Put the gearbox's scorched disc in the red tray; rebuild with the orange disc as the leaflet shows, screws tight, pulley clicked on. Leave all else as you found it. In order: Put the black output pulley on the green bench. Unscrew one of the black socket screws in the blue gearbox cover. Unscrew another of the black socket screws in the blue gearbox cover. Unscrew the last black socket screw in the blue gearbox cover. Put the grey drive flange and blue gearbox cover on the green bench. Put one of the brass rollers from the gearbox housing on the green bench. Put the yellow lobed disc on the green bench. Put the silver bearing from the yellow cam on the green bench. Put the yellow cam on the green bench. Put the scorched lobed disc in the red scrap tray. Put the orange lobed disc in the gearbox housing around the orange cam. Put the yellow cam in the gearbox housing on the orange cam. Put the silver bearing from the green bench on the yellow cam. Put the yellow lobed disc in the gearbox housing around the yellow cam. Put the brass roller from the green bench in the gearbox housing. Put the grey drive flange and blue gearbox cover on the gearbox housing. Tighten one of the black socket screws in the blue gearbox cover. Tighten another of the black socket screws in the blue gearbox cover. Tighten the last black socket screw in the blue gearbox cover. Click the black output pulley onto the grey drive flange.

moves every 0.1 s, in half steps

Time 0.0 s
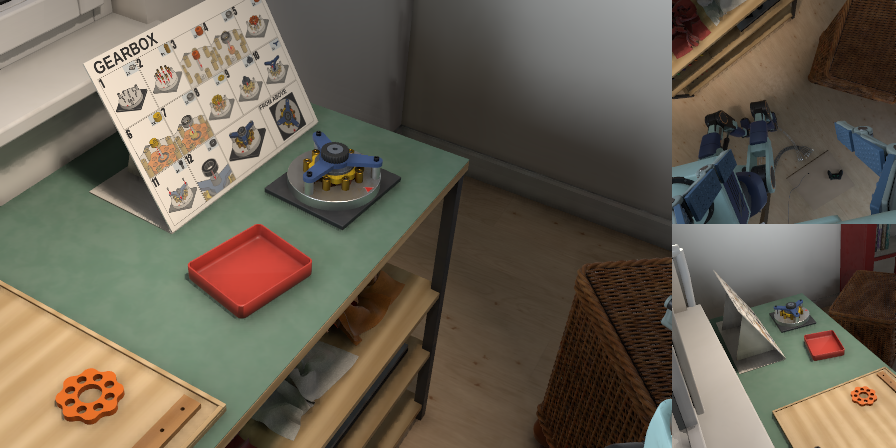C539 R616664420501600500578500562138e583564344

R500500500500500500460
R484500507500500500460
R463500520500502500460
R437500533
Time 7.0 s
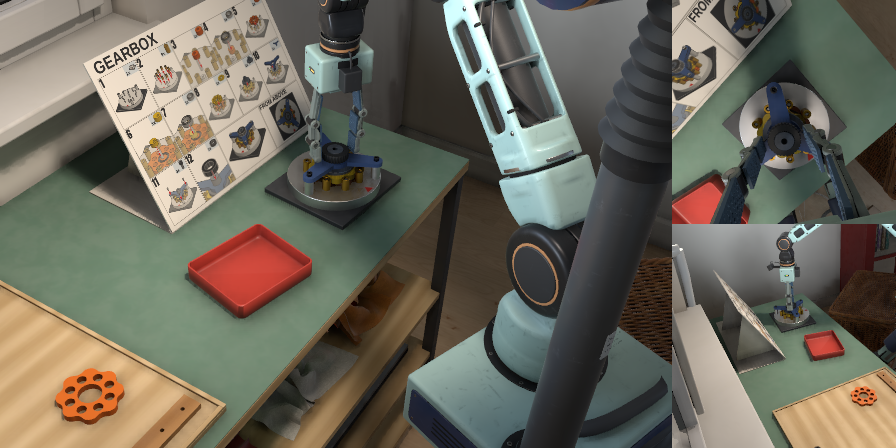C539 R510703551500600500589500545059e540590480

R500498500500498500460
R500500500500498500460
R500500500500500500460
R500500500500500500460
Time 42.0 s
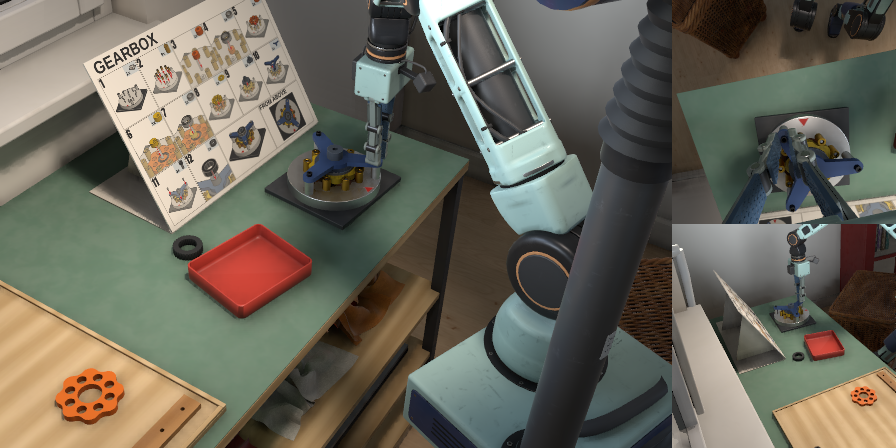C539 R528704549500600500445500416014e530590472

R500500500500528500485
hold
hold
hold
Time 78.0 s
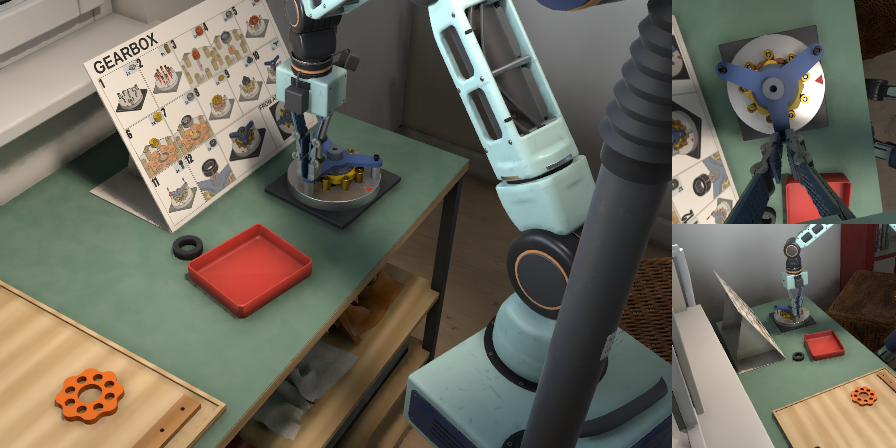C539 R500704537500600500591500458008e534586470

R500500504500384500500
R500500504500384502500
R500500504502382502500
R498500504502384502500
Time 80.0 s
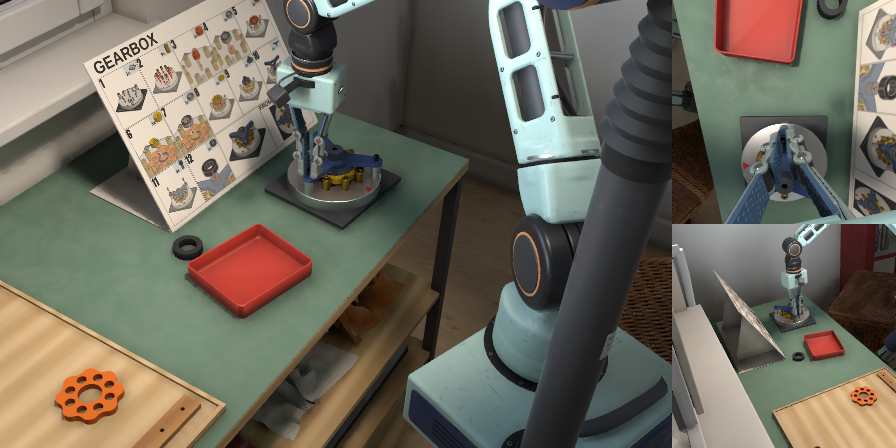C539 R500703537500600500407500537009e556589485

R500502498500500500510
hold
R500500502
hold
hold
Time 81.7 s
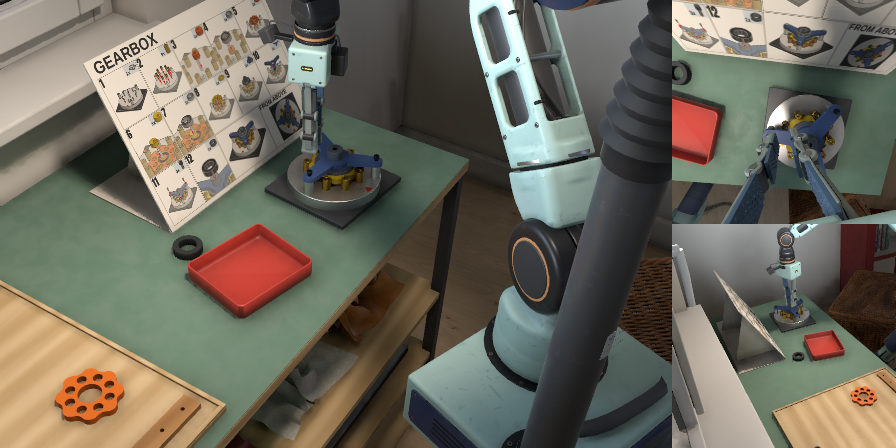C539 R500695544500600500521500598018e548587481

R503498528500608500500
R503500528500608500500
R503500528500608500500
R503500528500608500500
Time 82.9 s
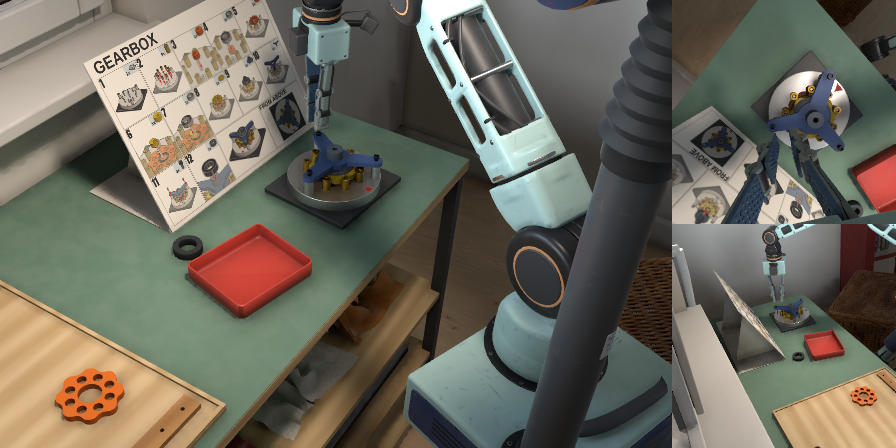C539 R503695563500600500536500407018e532598483

R501512524500608500500
R503518520500608500500
R501520516500604500500
R500520510500584500500
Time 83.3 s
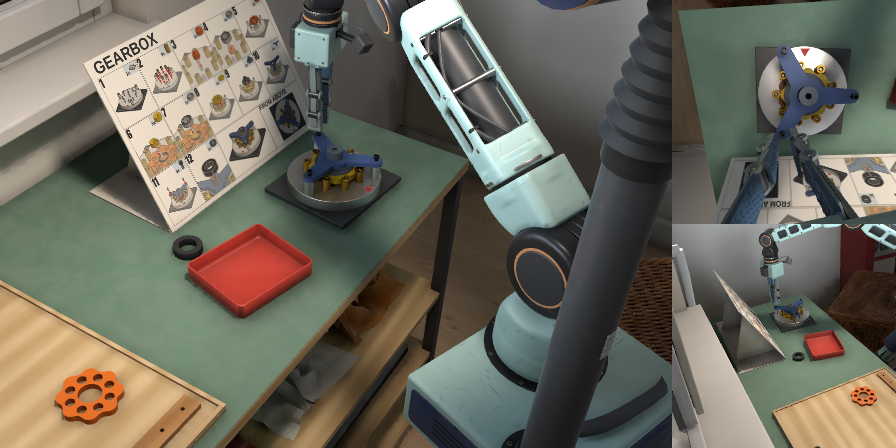C539 R503699567500600500459500409018e527604485

R500516504500560500500
R500508502500532500500
R502502500500510500500
hold
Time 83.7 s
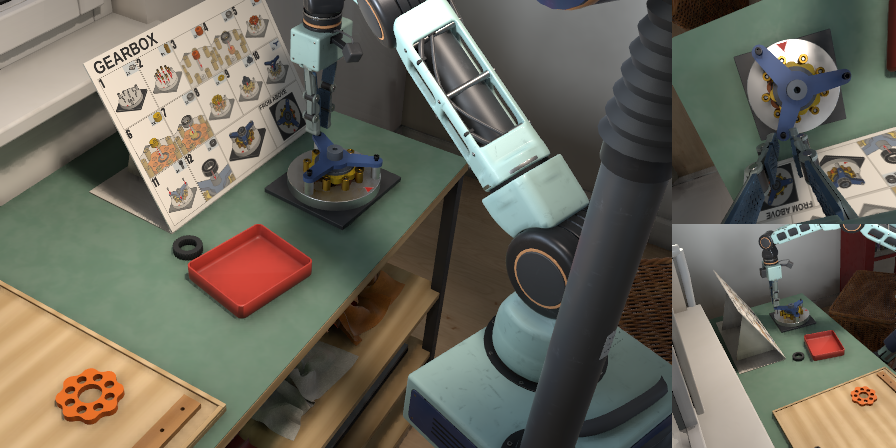C539 R503701568500600500441500419018e526606486

hold
R498502500500500500496
R498506502
R498508502
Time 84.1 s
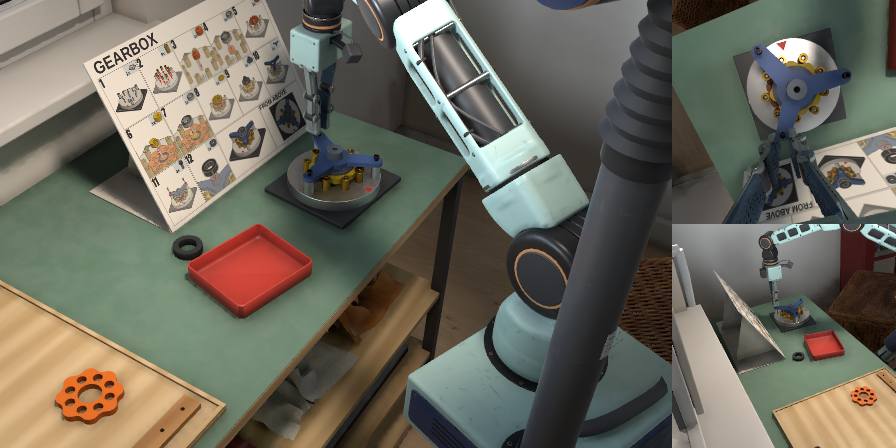C539 R503702568500600500441500419014e526607486

R500508502
R500506502
R500506500
R500506500
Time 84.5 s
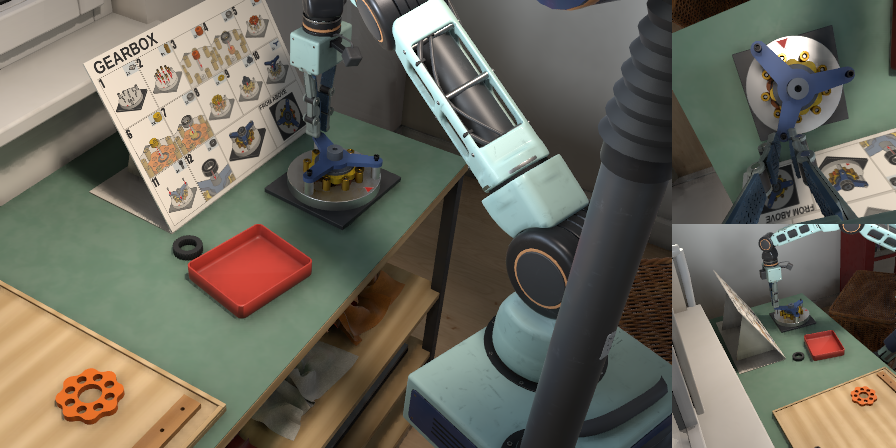C539 R503703568500600500441500419014e525607486

R500506500
R500506500
R500504500
R500504500
R500504500
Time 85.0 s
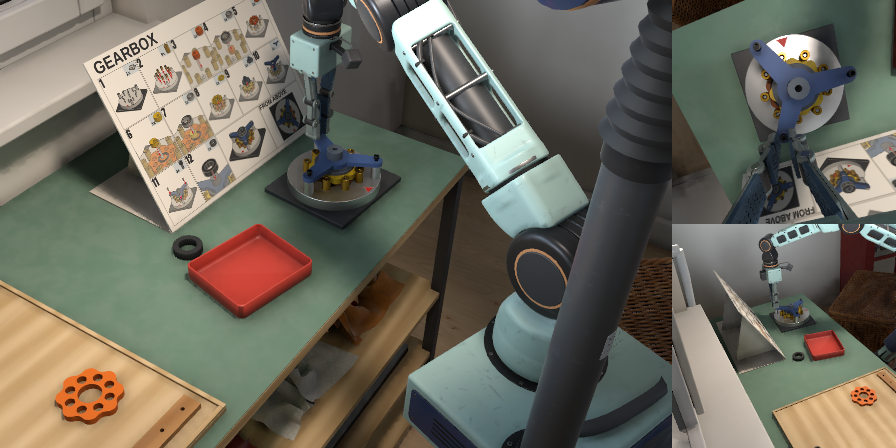C539 R503704568500600500441500419014e525608486

R500500500
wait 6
R502500500500500500485
hold
hold
R500500500
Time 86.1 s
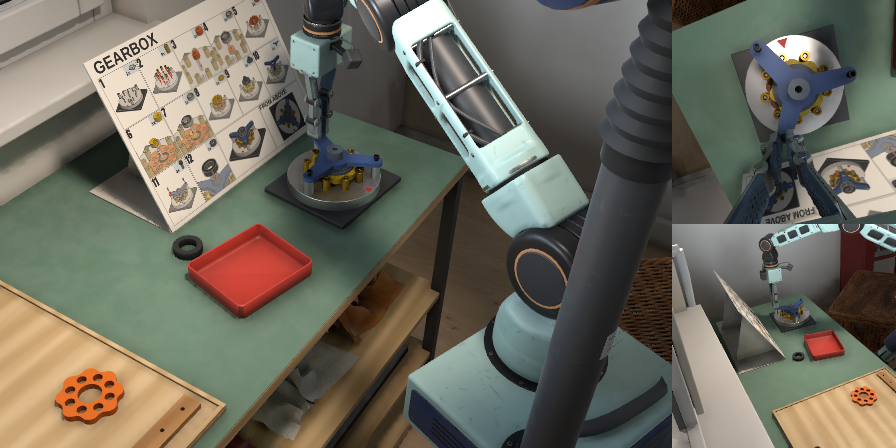C539 R503704568500600500441500419008e525608486

R500500500500492500500
R500500500500450500500
R500500500502406500500
R500500500502388500500
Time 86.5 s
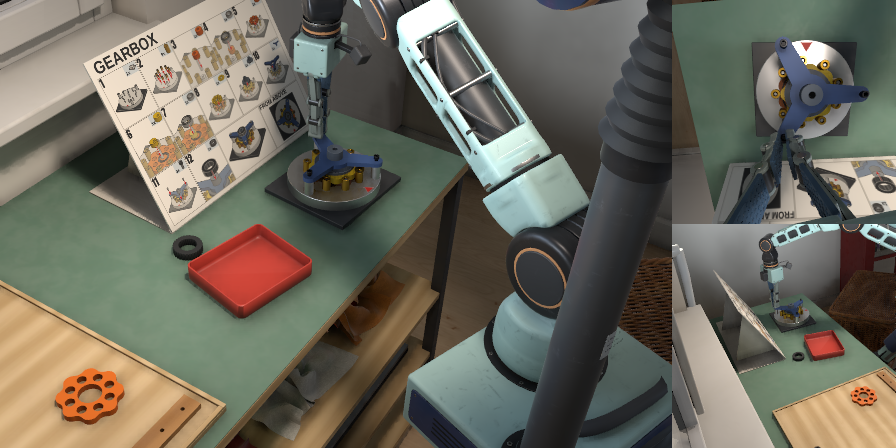C539 R503704568500600500464500407008e527607487

R500500500500384500500
R500500502500382500500
R500500502500382500500
R500500502500384502500
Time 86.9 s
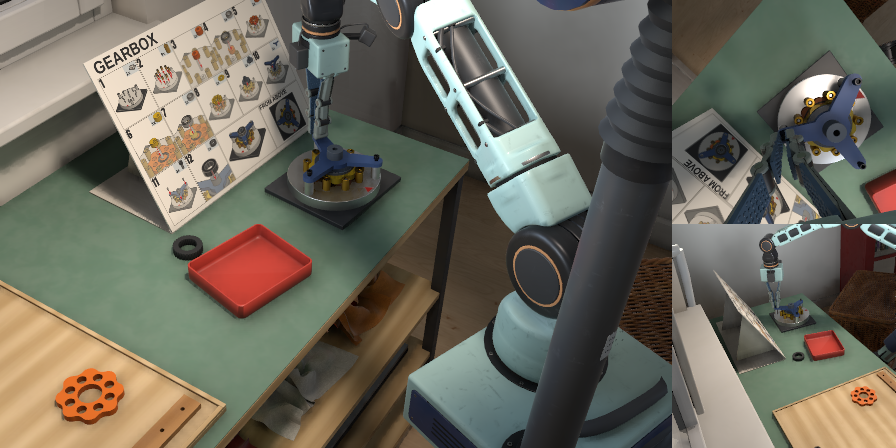C539 R503704568501600500558500419008e532605489

R500500504500384502500
R500500504502382502500
R500500504502384500500
R498500504502384500500
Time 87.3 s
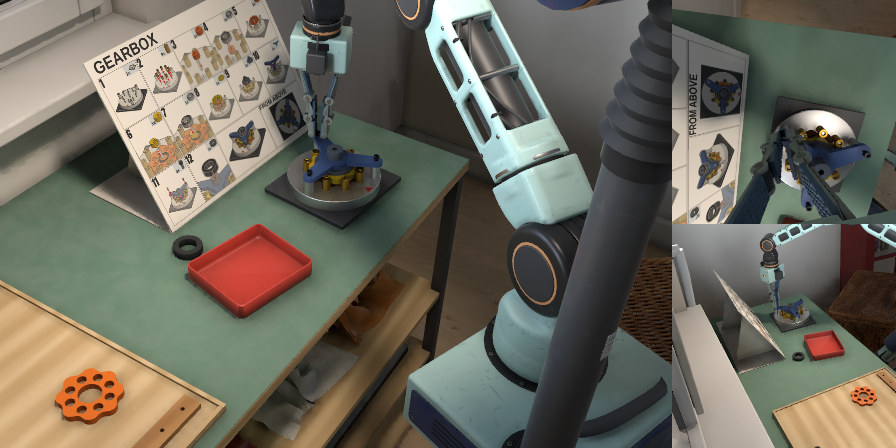C539 R504704567500600500600500494008e537604492

R498500504500382502500
R498500504500384502500
R496500504502382502500
R496500504502384502500
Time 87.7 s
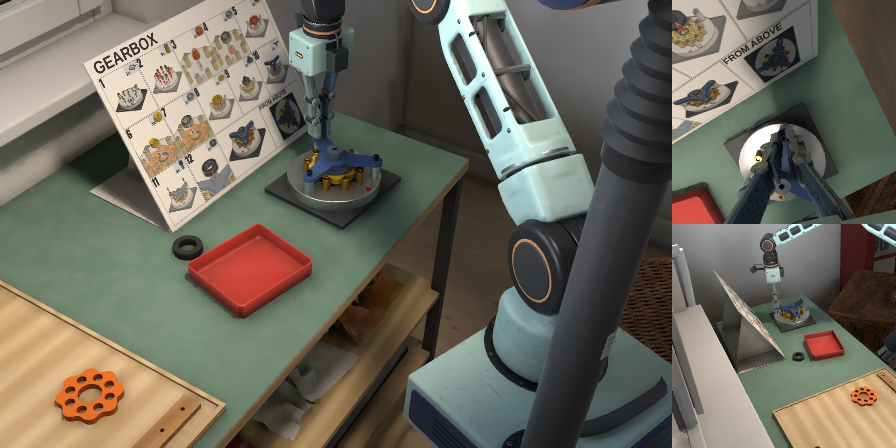C539 R504704568501600500568500573008e542605494

R496500502500382502500
R496500502500384502500
R496500502500384502500
R496500500500384502500
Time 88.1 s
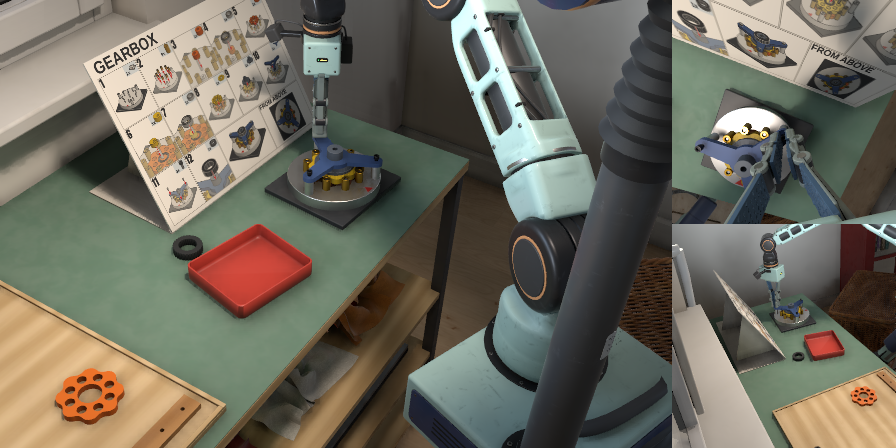C539 R504704568501600499486501599008e547606497

R496500500500382502500
R496500500500382502500
R496500498500382502500
R496500498500384502500
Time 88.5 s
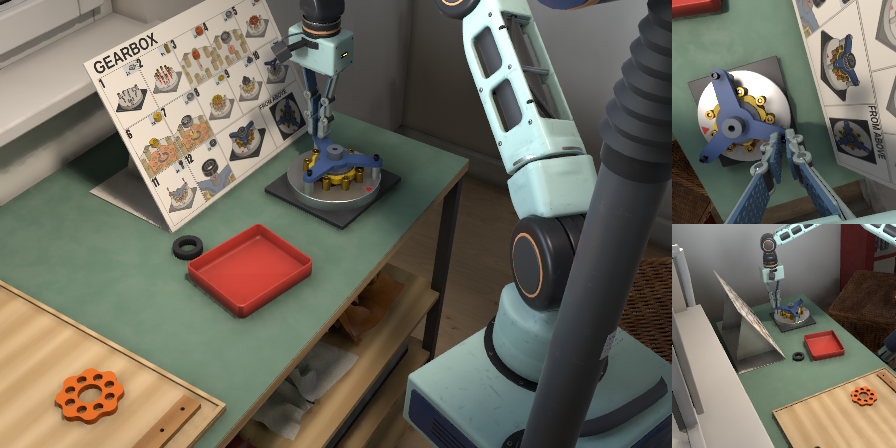C539 R504704568501600500414501551008e551607499

R496500498500392502500
R498500498500434502500
R498500498498476502500
R498500498498496500500
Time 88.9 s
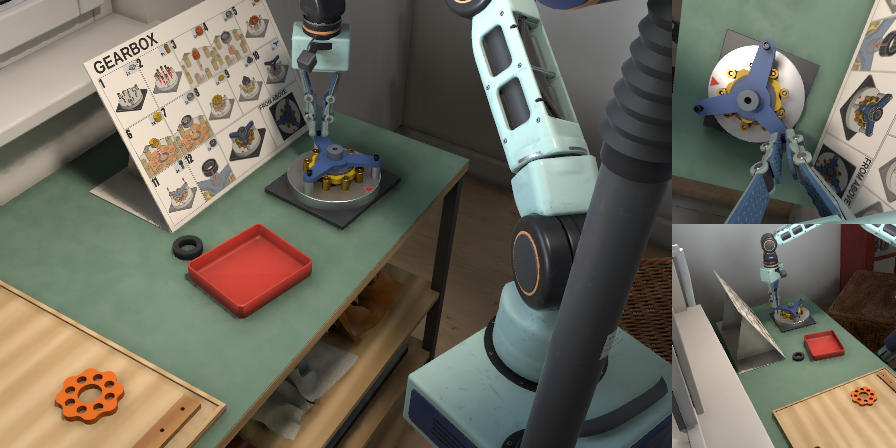C539 R504704568500600500400500501008e554608501

hold
R498502498500500500515
R498502498500500500507
hold
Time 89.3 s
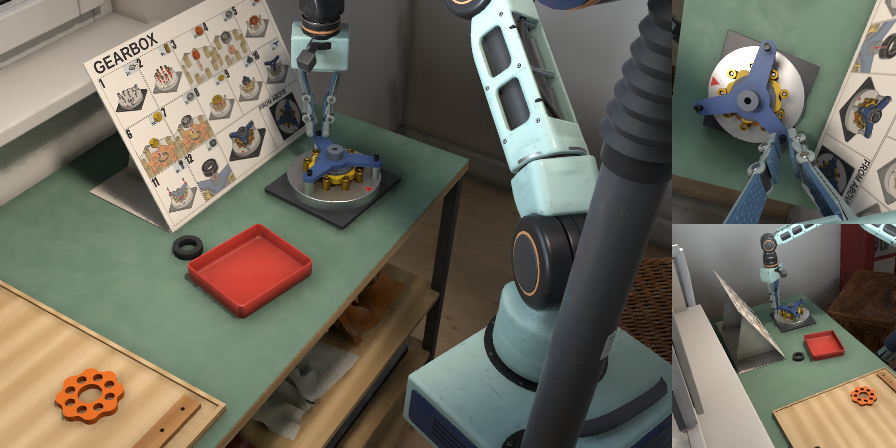C539 R503703568500600500400500500013e554608501

R502500500500502500500
R502500500500510500500
R500500500500550500500
R498500500500592500500
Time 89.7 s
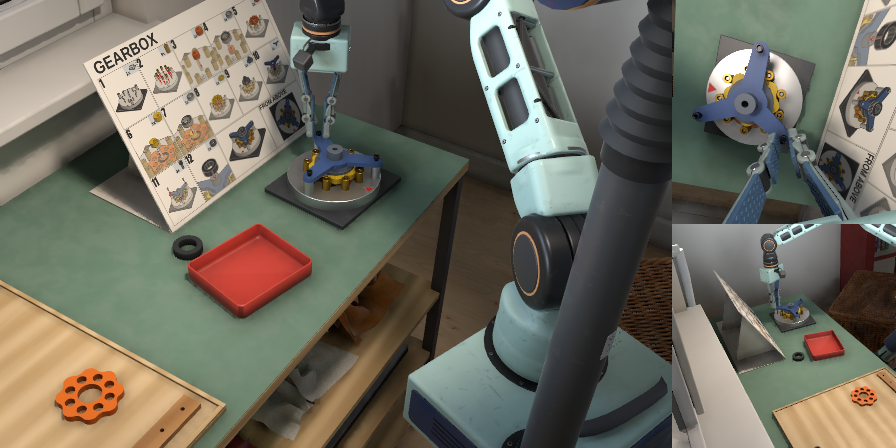C539 R503704568500600500402500517015e553608500

R500500500500610500500
R502500500500614500500
R500500500500614500500
R500500500500614500500
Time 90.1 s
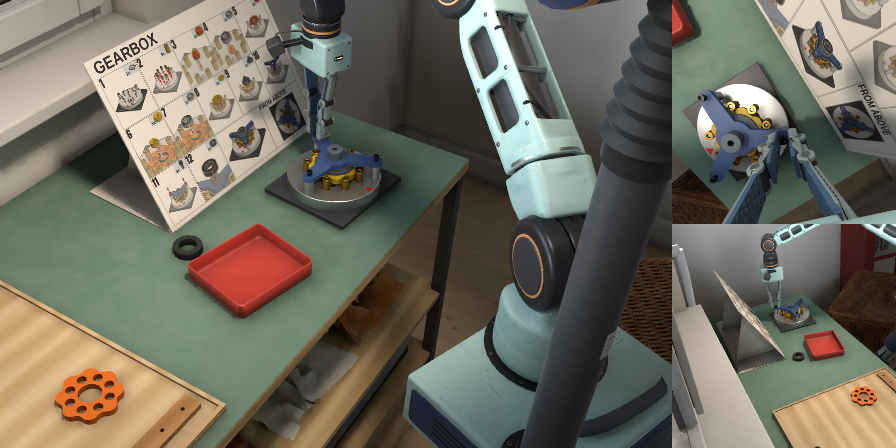C539 R503704568500600500448500585015e549606498

R500500500500614500500
R500500500498616500500
R500498500498616500500
R500500500500614500500
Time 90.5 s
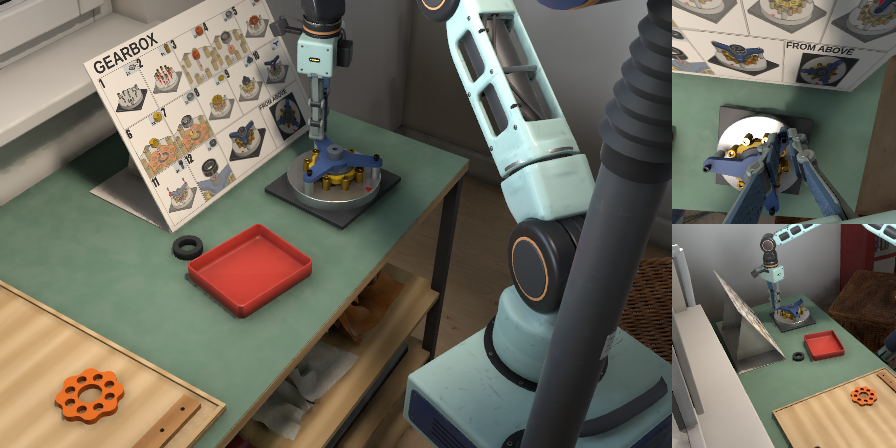C539 R503704568500600500532501595015e544605495

R500500500500614500500
R500500500500614500500
R500500500498614500500e484500493
R500500500498614500500
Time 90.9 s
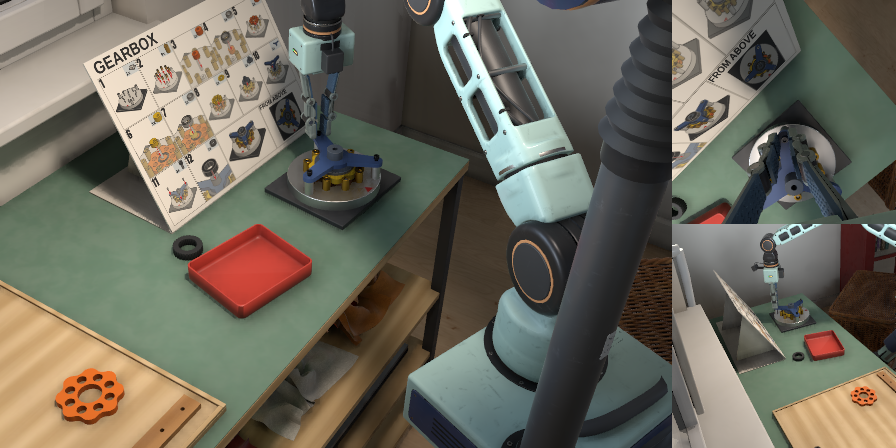C539 R503704568500600500589500546015e540604493

R500502500500614498500
R498502500500614498500
R500500500500614500500
R502500502500616500500
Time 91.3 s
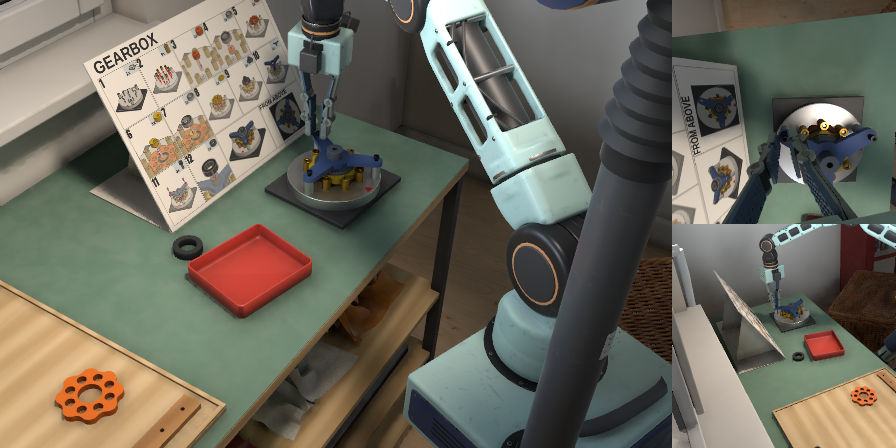C539 R503704568500600500588500452015e534605490

R500500500500616500500
R498500500500614500500
R500500500500614500500
R500500500500616500500
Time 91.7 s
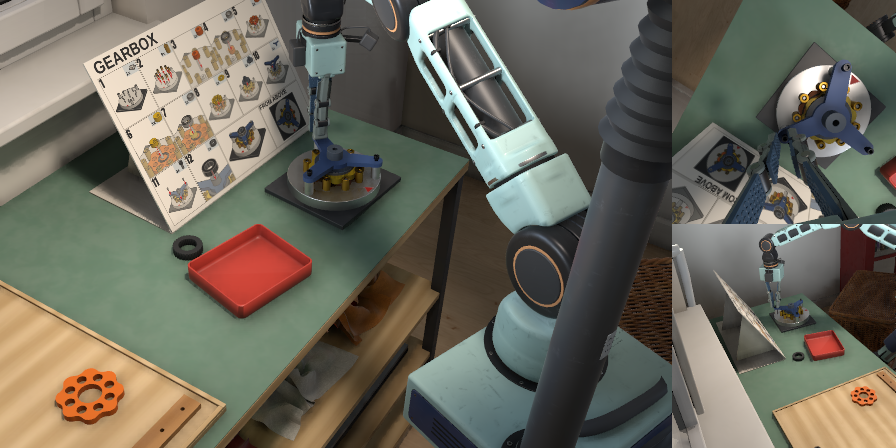C539 R503704568500600500519500402015e529606488

R500500500498614500500
R500500500498606500500
R500500500500566500500
R500500500500522500485
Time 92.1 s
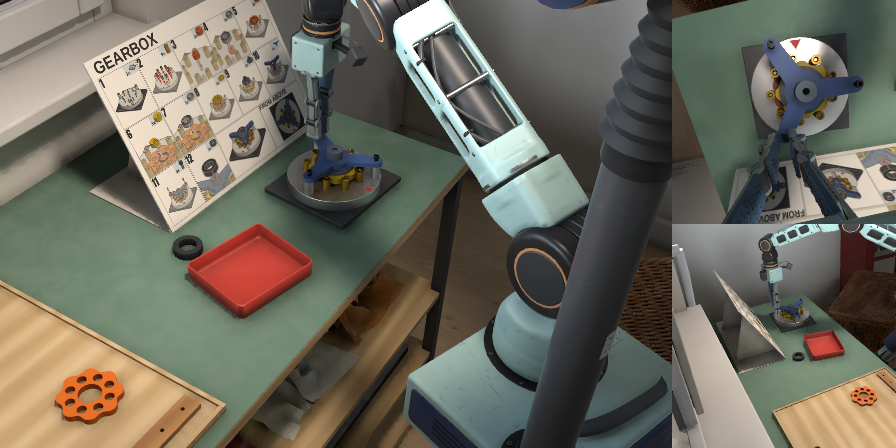C539 R503704568500600500450500413015e525608486

hold
R500502500500500500500
hold
R500502500500492500500
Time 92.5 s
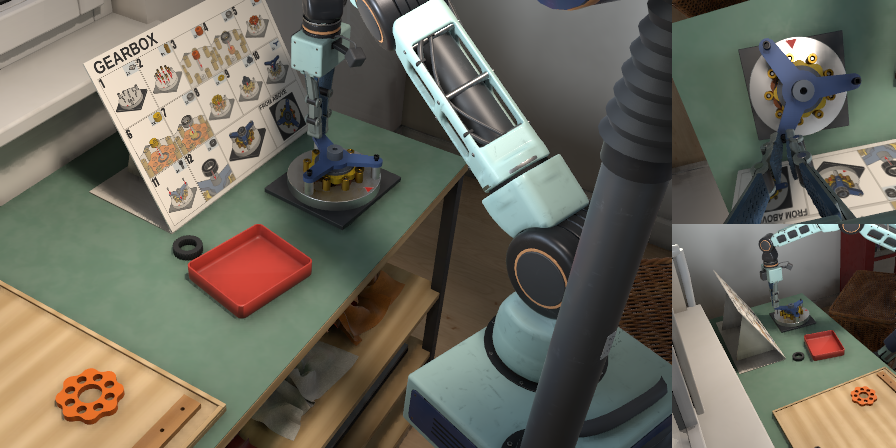C539 R503704568500600500449500414008e525608486

R500502500500452500500
R500502500502408500500
R500502500502388500500
R502502502500386500500
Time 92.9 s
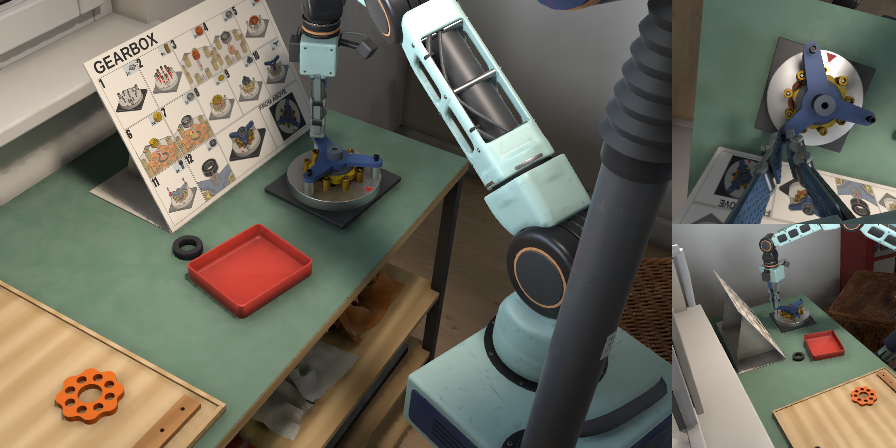C539 R503704568500600501504501400008e528606487

R502502502500386500500
R502502502500386500500
R500502502500386500500
R500502504500386502500
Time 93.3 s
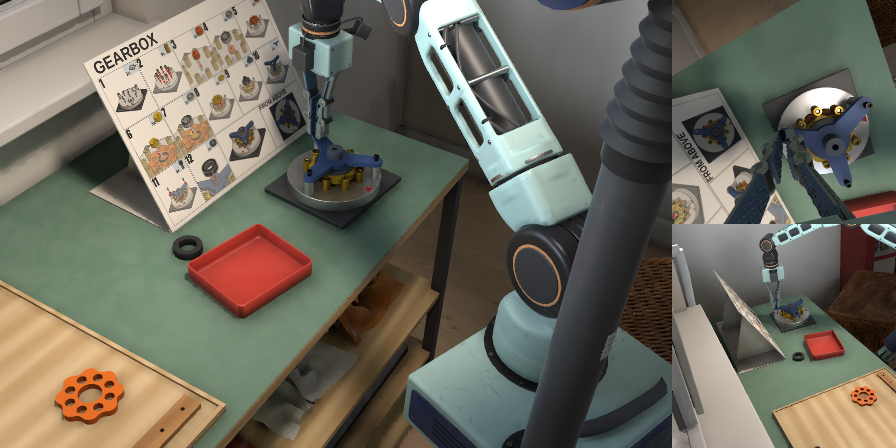C539 R503704567501600500579500439008e533605490

R500502504500386502500
R500502504502386502500
R498502504502384500500
R498502504502384500500
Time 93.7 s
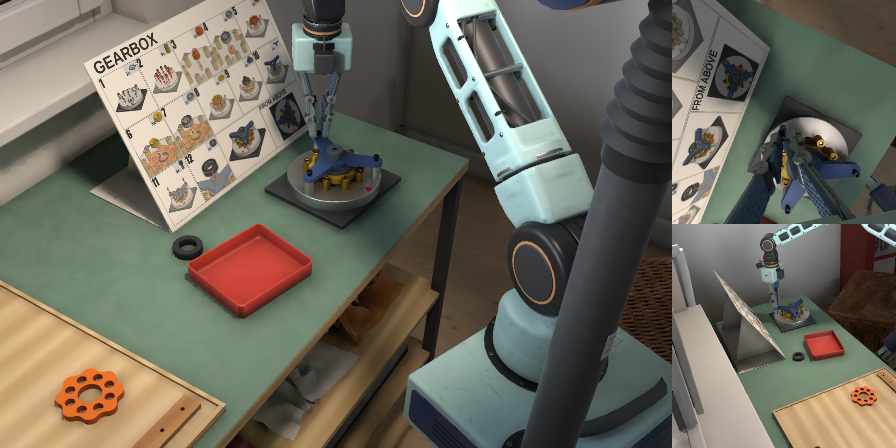C539 R504704567500600500598500521008e538604492

R498502504500386502500
R496502504500386502500
R496502504500386502500
R496502502502384502500
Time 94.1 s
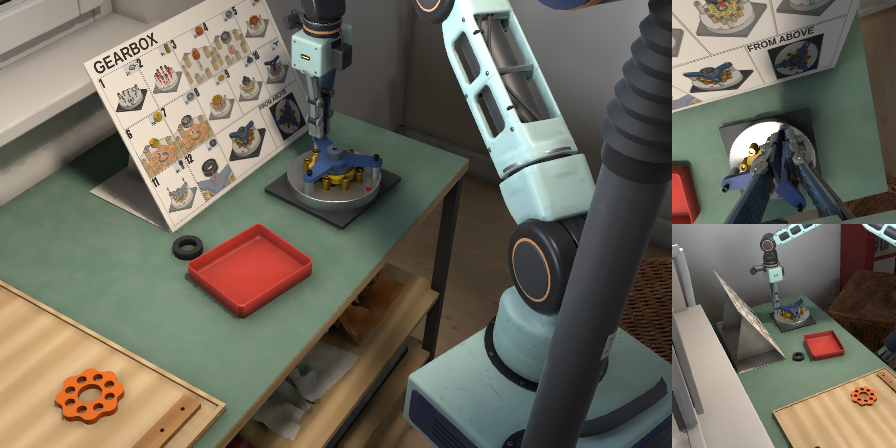C539 R504704568501600499556500583008e543605495

R496502502502386502500
R494502502500386502500
R494502500500386500500
R494502500500384502500
